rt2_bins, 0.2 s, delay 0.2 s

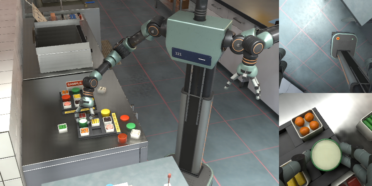R 473 -511 49, 55 12 -83, 22 -98 0, 44, tips 0 -30 145, 12 31 147, -12 31 146. L 314 326 442, 0 0 -100, 0 -100 0, 126, tips 0 75 145, 12 -74 147, -12 -74 147. Base. Camera 1633 475 1226, -74 -39 -55, -47 88 2

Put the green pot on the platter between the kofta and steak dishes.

0 127 128 128 128 128 128 197 128 128 128 128 128 128 128 128 128 128 128 128 128 128 128 0 128 128 128 128 128 128 128 128 128 128 128 128
